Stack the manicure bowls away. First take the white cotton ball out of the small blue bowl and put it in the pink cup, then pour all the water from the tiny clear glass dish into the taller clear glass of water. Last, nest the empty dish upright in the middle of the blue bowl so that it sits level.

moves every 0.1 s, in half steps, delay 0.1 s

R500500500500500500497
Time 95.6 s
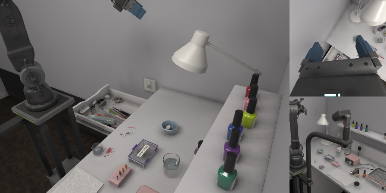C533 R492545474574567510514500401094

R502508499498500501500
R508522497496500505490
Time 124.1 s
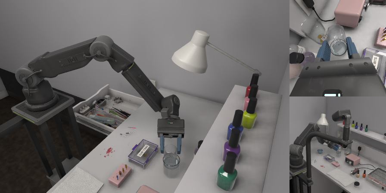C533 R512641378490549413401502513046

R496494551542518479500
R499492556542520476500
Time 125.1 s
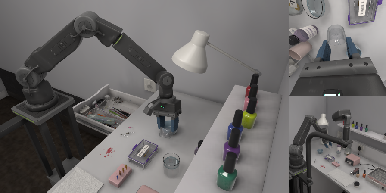C533 R513639407505597476418518555046

R515500554538526474500
R519504556535526474500
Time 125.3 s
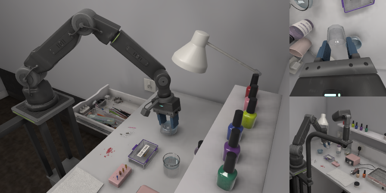C533 R515639412514598489425518564046

R516512555534528475500
R515518556533530478500
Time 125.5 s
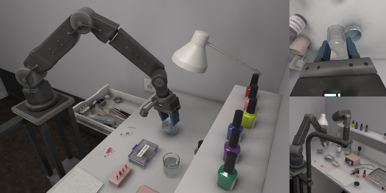C533 R517639418523597500434516574046

R512524553532534479500
R510526547527534482500
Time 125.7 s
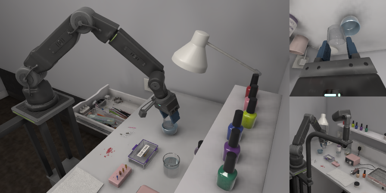C533 R519641424532594509444511582046

R506522535522530486500
R505516526516524491500
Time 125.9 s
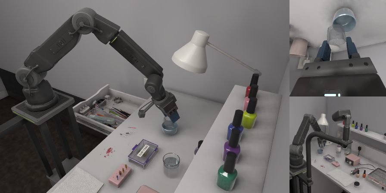C533 R520645430542590514458505591046

R502510516510518493500
R502508509506510495500
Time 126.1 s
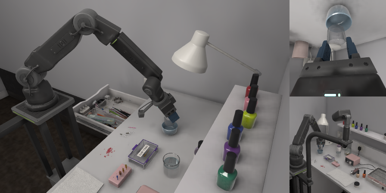C533 R520646432545588515465502594046

R500504503
R500500500500502500500
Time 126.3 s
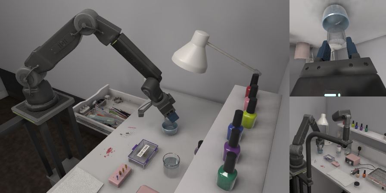C533 R521647433548587515469500595046

hold
hold
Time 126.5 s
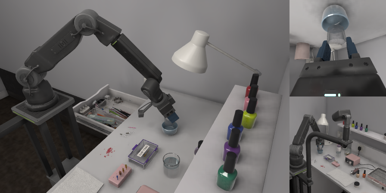C533 R521647433548587515469500595046

R500506500
R500512500
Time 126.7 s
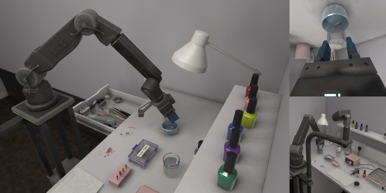C533 R521647433548587515470500595046

R500520500
R499526498
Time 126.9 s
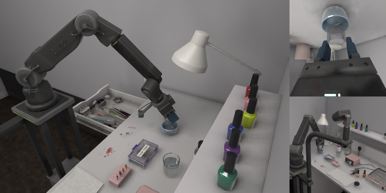C533 R521648433548587515470500595046

R499528498
R500526500
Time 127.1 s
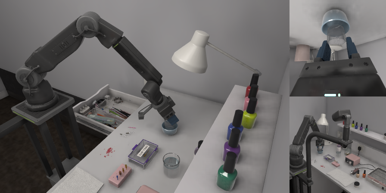C533 R520651433548587515470500595046

R500520500
R500516500
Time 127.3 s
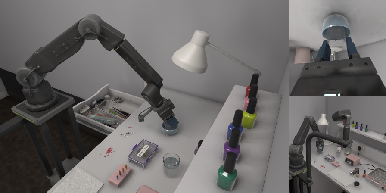C533 R521654433548587515470500595046

R500508500
R500504500
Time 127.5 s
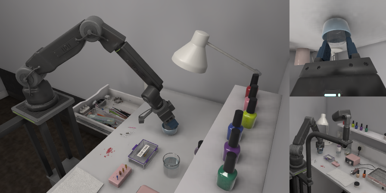C533 R520656433548587515470500595046

R500502500
hold
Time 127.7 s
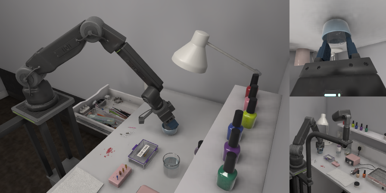C533 R520656433548587515470500595046

hold
R500500500500500500510
